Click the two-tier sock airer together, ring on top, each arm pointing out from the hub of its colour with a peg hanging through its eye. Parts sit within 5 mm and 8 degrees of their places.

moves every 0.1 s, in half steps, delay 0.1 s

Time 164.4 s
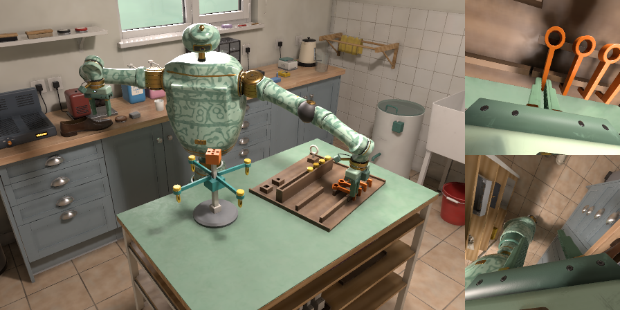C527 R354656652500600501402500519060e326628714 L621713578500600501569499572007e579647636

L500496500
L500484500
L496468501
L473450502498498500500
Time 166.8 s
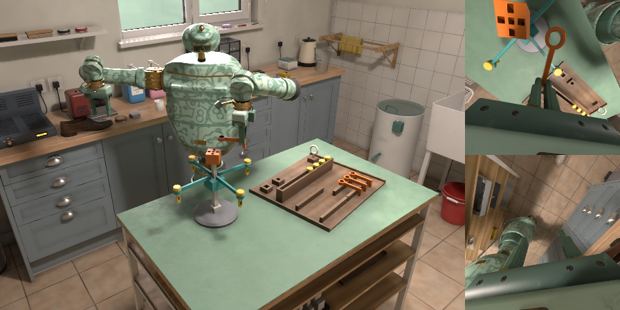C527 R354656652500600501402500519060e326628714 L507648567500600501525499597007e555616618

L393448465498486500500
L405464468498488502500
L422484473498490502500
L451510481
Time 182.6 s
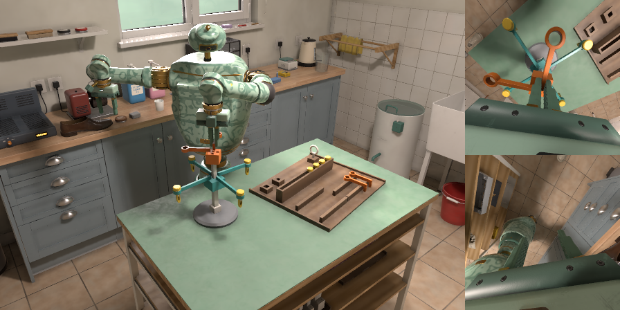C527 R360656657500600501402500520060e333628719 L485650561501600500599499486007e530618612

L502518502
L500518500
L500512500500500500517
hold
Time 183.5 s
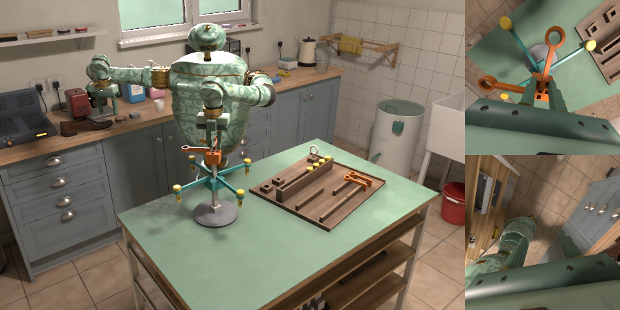C527 R360656657500600501402500520060e333628719 L485653561501600500599499486024e531620612

L515458505500488500500
L531458509500476500500
L559480512500456500500
L582508517500438500500
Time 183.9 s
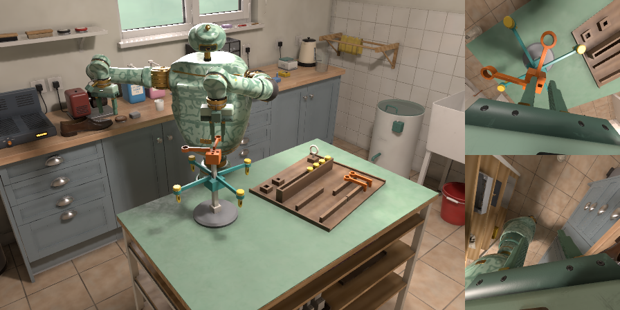C527 R360656657501600501402500520060e333628719 L489645562501600499600499500024e533615613

L598524521502426500500
L602530521502422500500
L605534524502420500500
L605536524502420500500
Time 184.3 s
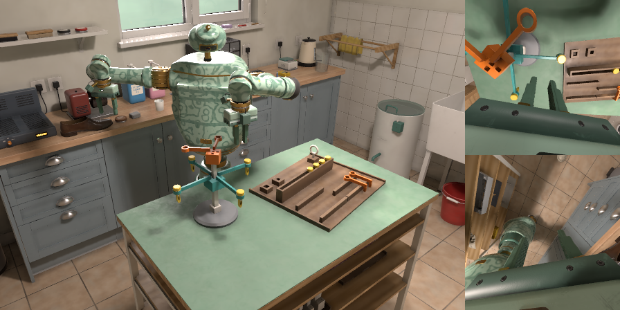C527 R360656656501600501402500520060e333628719 L511651567501600500584500554024e555615617

L606536522500420500500
L604536522500420500500
L604536522502420500500
L606536522502420500500
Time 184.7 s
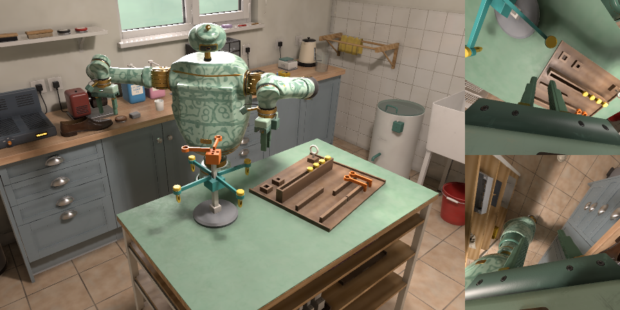C527 R360656657501600501402500520060e333628719 L534659572500600500537500593024e574618627

L603534524502422500500
L605534524500420500500
L606534522500420498500
L604536522502420498500
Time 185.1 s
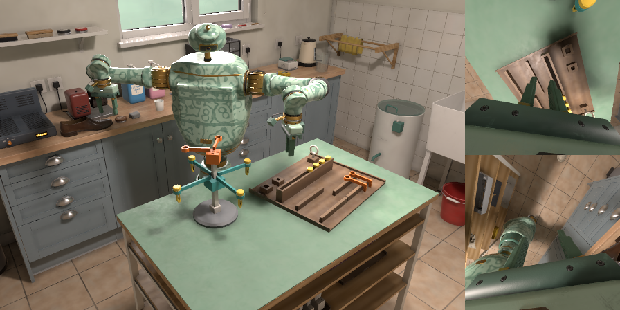C527 R360656657501600501402500520060e333628719 L557667577500600500476500597024e588622639

L602536521500422500500
L603534524500422500500
L603534524500420500500
L603536524500420498500
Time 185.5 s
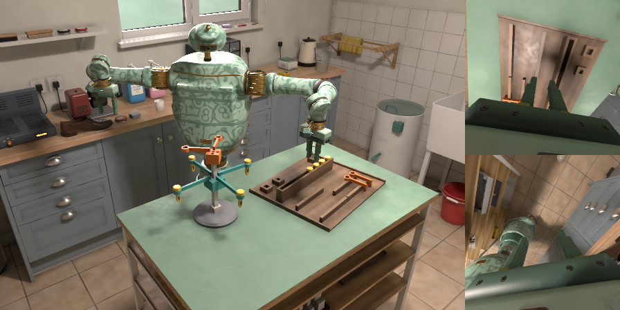C527 R360656657501600501402500520060e333628719 L580675582499600500424499565024e597627650

L604536522500422498500
L606534522500420500500
L603534524500422500500
L603534524500422498500
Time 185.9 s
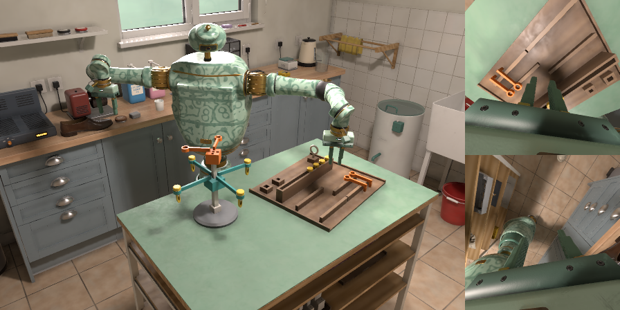C527 R360656657501600501402500520060e333628719 L603684587499600500400499509024e601630658

L602536521500422498500
L602538521498422498500
L598550521498424500500
L588562519498432500500
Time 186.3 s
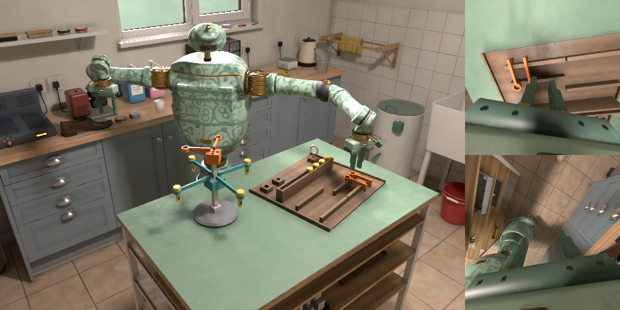C527 R360656657500600501402500520060e333628719 L626692592500600501413500451024e602632660

L557562510500456498500e486506468
L524552503500480498500e487504475
L509534498
L502520500
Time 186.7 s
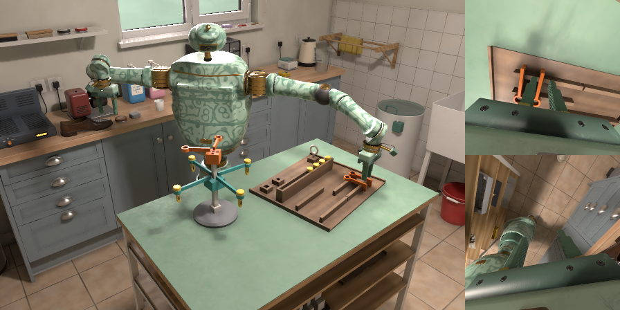C527 R360656656500600501402500520060e333628719 L637705595500600501431501427024e599634654

L500510500
L500506500
hold
hold
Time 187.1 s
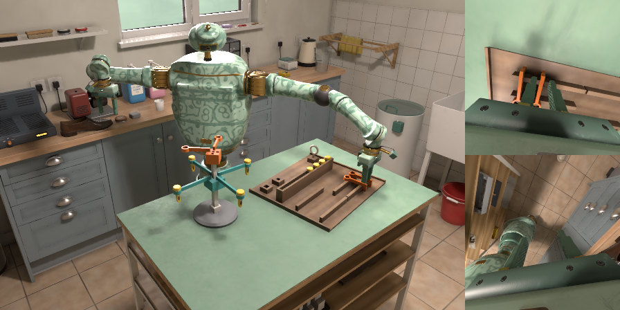C527 R360656657500600501402500520060e333628719 L637707595500600501431501428024e598635653

L500500500
hold
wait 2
L498508500498500500500
L498518500
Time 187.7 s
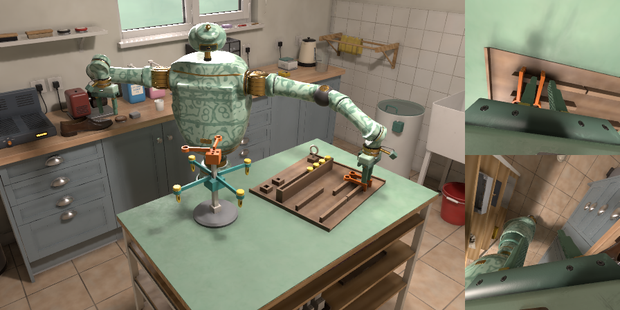C527 R360656657500600501402500520060e333628719 L637708595500600501431500428024e598635652

L500524502
L500526502
L500518500
L500506500500500500476
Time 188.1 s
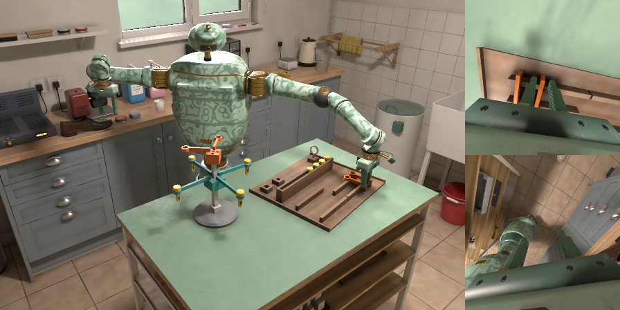C527 R360656656500600501402500520060e333628719 L637713595500600500431500428024e598637652

hold
hold
hold
L500498500
L500484502
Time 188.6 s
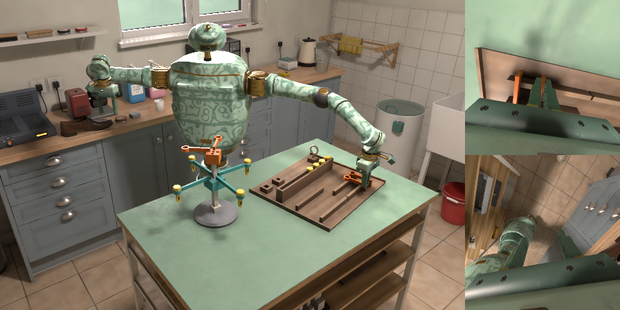C527 R360656657500600501402500520060e333628719 L637714595500600500431500428007e597637651

L496464501
L477438495500510500500
L453420488500522500500
L424418482500536500500
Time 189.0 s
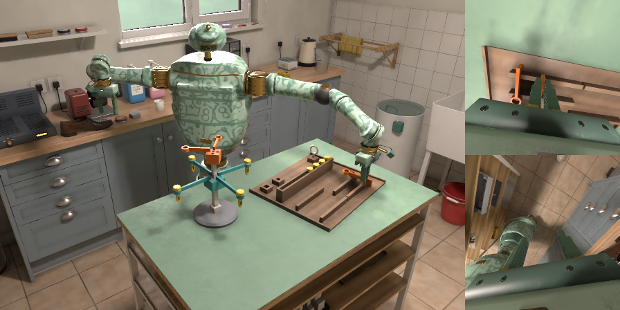C527 R360656657500600501402500520060e333628719 L633704594500600500427500432007e600634655

L403426477502548500500
L390438471502554500500
L380446469502558502500
L378450468502560502500
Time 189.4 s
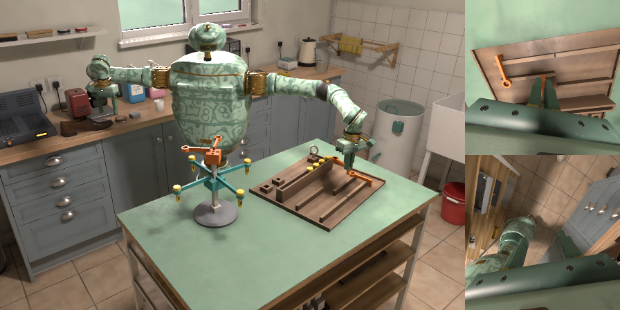C527 R360656657500600501402500520060e333628719 L612688588501600499407501462007e602632660

L379450471502560502500
L378450470502558500500e479476455
L378452470502558500500e472470449
L378450468502560500500e467470444
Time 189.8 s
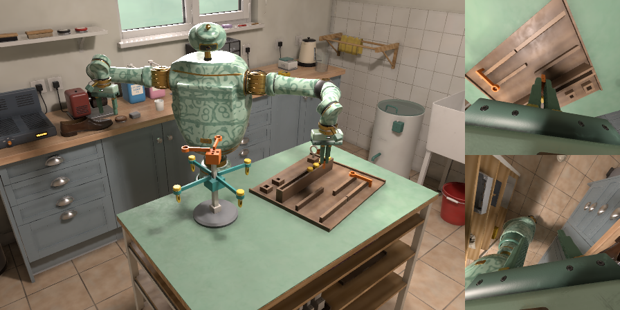C527 R360656656500600501402500520060e333628719 L585677581501600499400501506007e599628653

Re500502500 L379452471502560500500e459470442
L381452471502558500500e451468443
L381450471500558502500
L382450469500556502500
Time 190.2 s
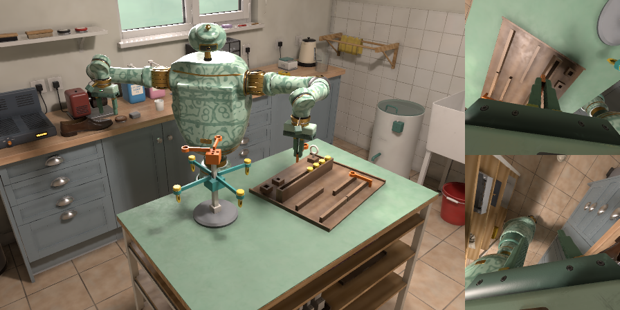C527 R360656657500600501402500520060e333628719 L559667574501600501413501550007e589621640

L381450471500556500500
L381452471500558500500
L381452471500558500500
L381452471500556500500
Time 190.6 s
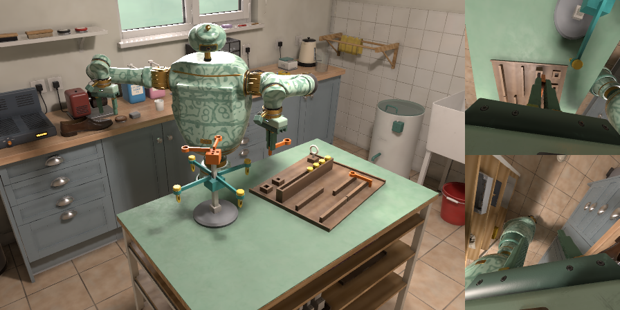C527 R360656657500600501402500520060e333628718 L536657568501600501439500579007e573614627

L383450471498556502500
L383452471498558502500
L387454472498556500500
L395462474498550500500
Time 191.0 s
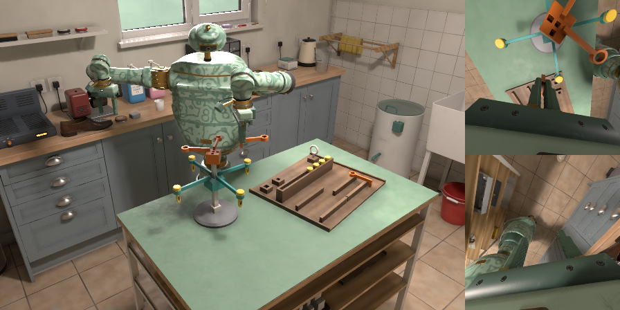C527 R360656657500600501402500520060e333628718 L506645560501600501485499599007e550609617

L413472478498542500500
L444496484498528500500
L471516492498514500500
L493522496
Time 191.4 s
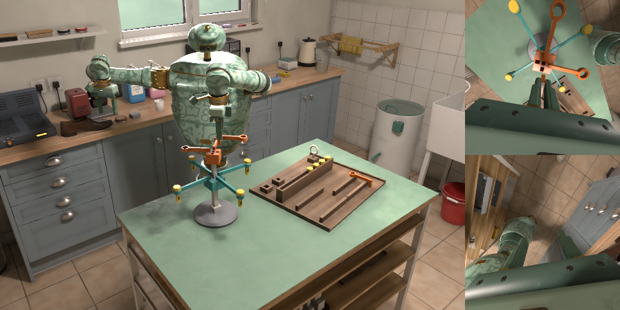C527 R359656657500600501402500520060e333628718 L489641556501600500513500599007e525608615

L500516498
L502508500500500502500
L502504500
L502502500
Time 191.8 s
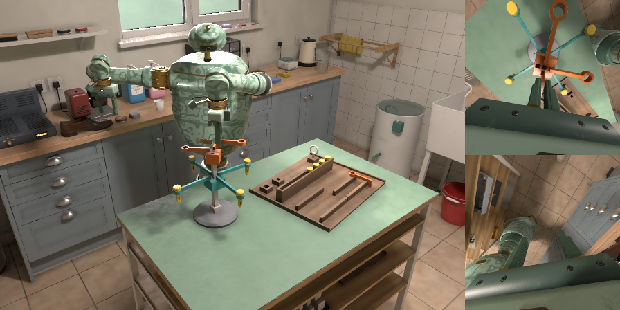C527 R360656656500600501402500520060e333628719 L489644555500600500514500599007e525610614

hold
L500500502
L500500502
hold
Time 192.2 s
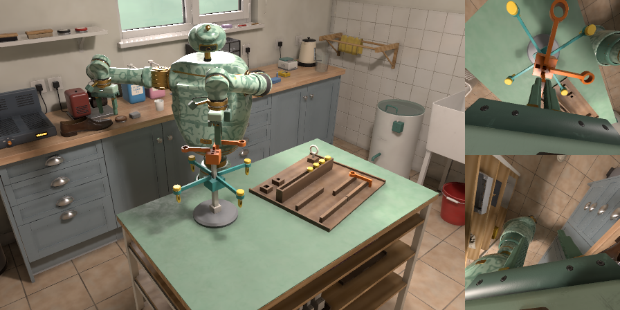C527 R360656657500600501402500520060e333628719 L489645555500600500514500599007e526610614

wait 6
L502504500
L502508500
L500510500
L500508500
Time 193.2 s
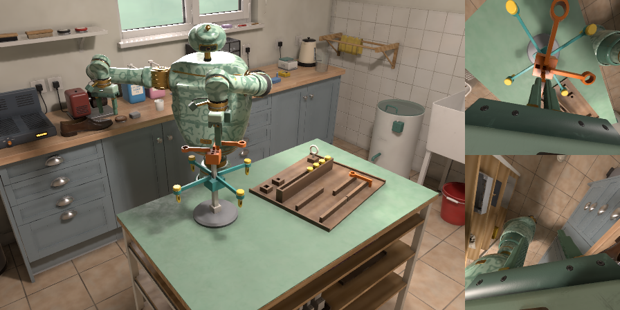C527 R360656657500600501402500520060e333628719 L489646555500600500514500599007e526611614

L500508502
L500508502
L500512500
L500518500
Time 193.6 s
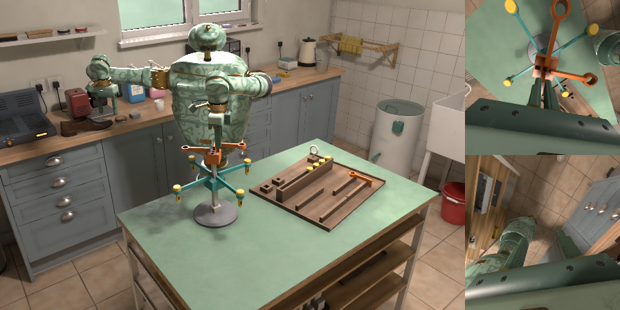C527 R360656657500600501402500520060e333628719 L489647555500600499514500599007e527612613

hold
hold
L502498502
hold
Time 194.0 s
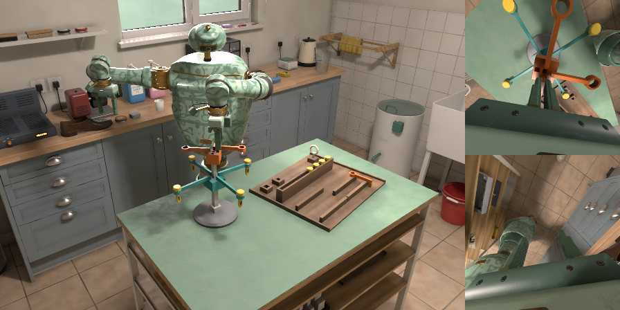C527 R360656656500600501402500520060e333628719 L489650555500600500514500599007e528613613

L502502500
L502510500
L500516500
L502516500
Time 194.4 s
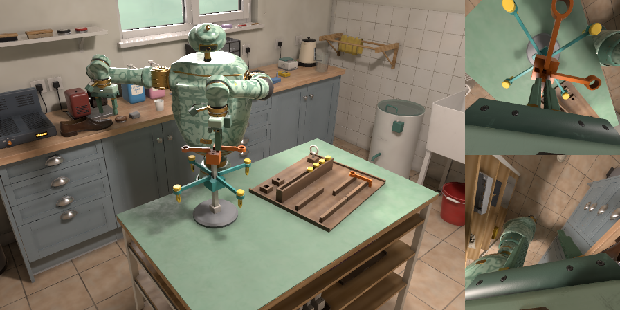C527 R360656657500600501402500520060e333628719 L489651555500600500514500599007e528614613

L502512500500500500517
hold
L500506500
hold
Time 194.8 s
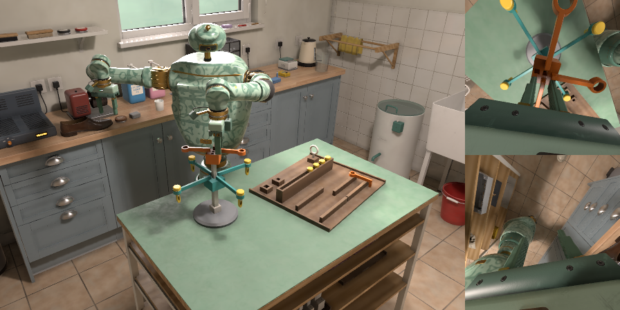C527 R360656657500600501402500520060e333628719 L489653555500600500514500599024e529615613

L500500502
L500486502
L502468500
L512442501
L529426500500502500500
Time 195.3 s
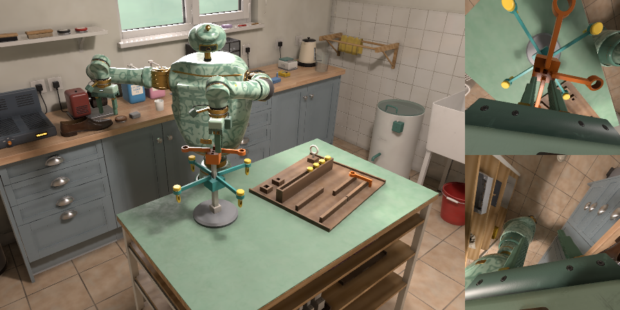C527 R360656656500600501402500520060e333628719 L489650555500600500514500599024e528613613

L562446499500508500500
L593476495500510500500
L616508492500510500500
L624534493500512500500e600524509
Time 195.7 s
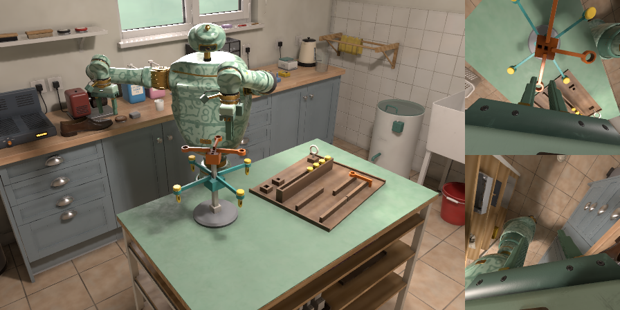C527 R359656657501600501402500520060e333628719 L499639555500600500517500598024e534608615

L623546499500514500500
L622548503500514500500
L623550507500512500500
L624550512500512498500
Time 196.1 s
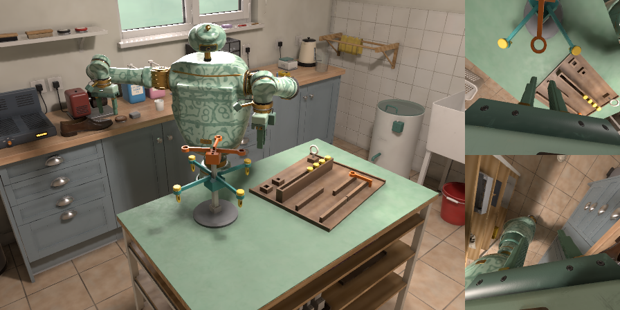C527 R360656657501600501402500520060e333628719 L529648554500600500528500596024e556615617

L623550518500514498500
L620550523500514500500
L619550529500512500500
L618552533500512500500
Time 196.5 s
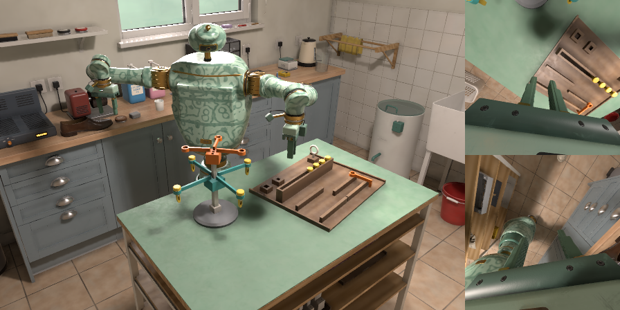C527 R360656656501600501402500520060e333628719 L557660558500600500538500592024e574625625

L617552537500514500500
L614550540500512500500
L613550546500512500500
L610550550500514500500
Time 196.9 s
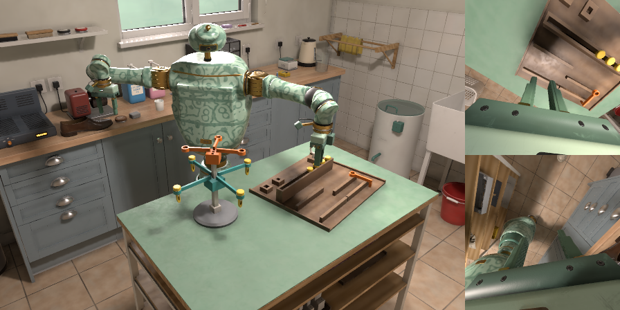C527 R360656656501600501402500520060e333628719 L583671566500600500547500588024e587632636

L609550554500514500500
L610550558500512498500
L608550561498512498500
L605550563498514500500
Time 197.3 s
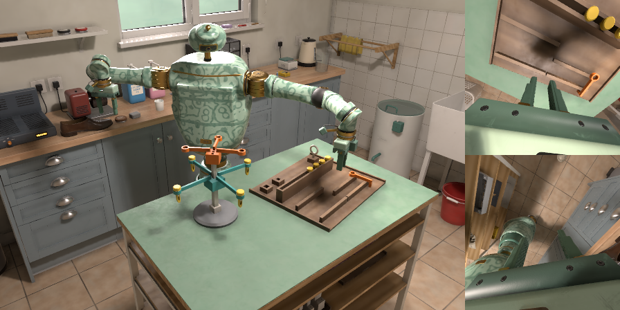C527 R360656657501600501402500520060e333628719 L607683578500600500556500583024e596636648

L604548567500514500500
L602548568500512500500
L596548567500512500500
L586548565500512498500
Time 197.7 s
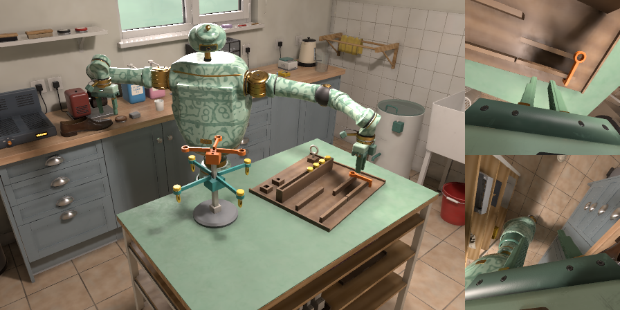C527 R360656657501600501402500520060e333628719 L630694592499600500564500577024e601636658

L560548547498508498500
L533546525498504498500
L512532509
L502518502
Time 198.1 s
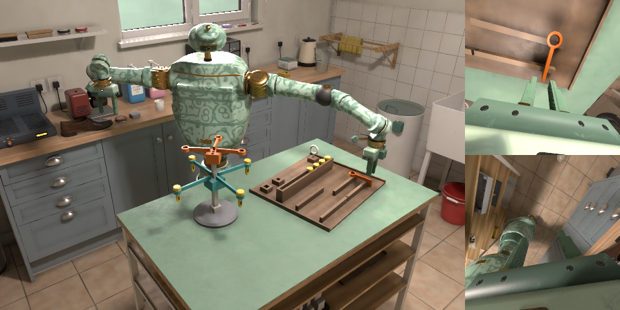C527 R360656657500600501402500520060e333628719 L644705603500600500569500573024e602638660

L500510500500500500500
L500506500
hold
hold
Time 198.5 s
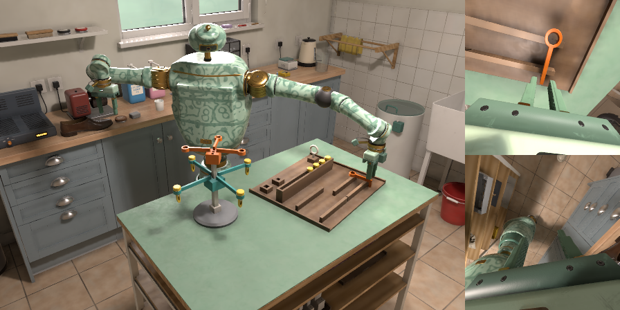C527 R360656657500600501402500520060e333628719 L645708603500600500569500573024e601639659

L500500502
hold
L500500500
hold
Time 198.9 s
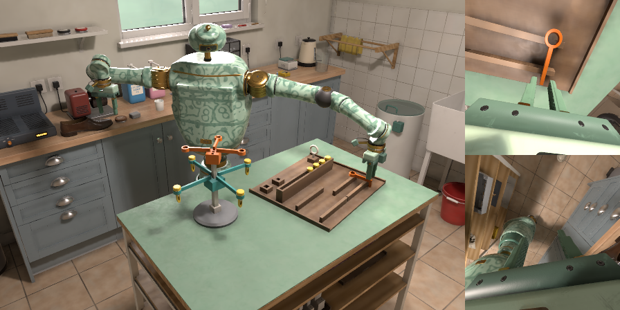C527 R360656657500600501402500520060e333628719 L645708603500600500569500573024e601639659

hold
L500506502
L500516502
L500522500500502500500
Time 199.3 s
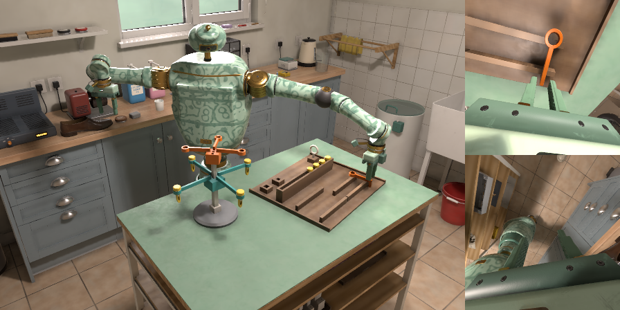C527 R360656657500600501402500520060e333628719 L645709603500600500569500573024e601639659

L500522500
L500514502
hold
hold
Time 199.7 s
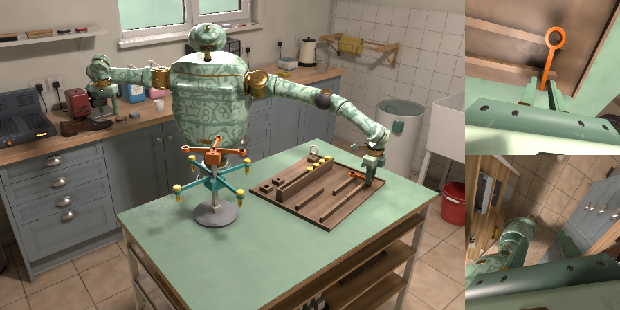C527 R360656656500600501402500520060e333628719 L645713603500600500569500572024e600641658

L500500500
L500500500500500500476
hold
hold
hold
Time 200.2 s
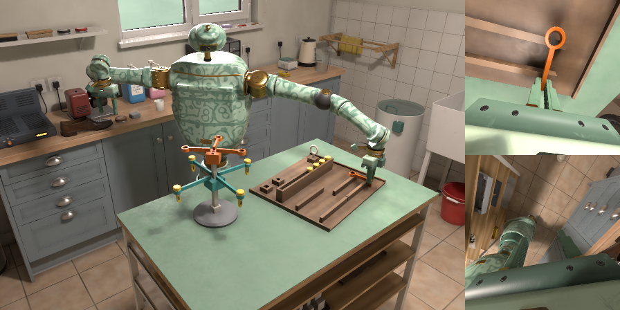C527 R360656657500600501402500520060e333628719 L645713603500600500569500572007e600641658

L500494500
L500486500
L500486500
L500492500
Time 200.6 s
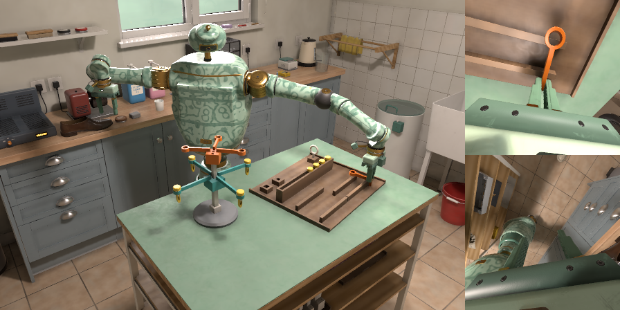C527 R360656657500600501402500520060e333628719 L645711603500600500569500572007e601640658

hold
hold
L500498502
R500490502e500492500 L500490502e500494502
R500474502e502478502 L500476502e498486502
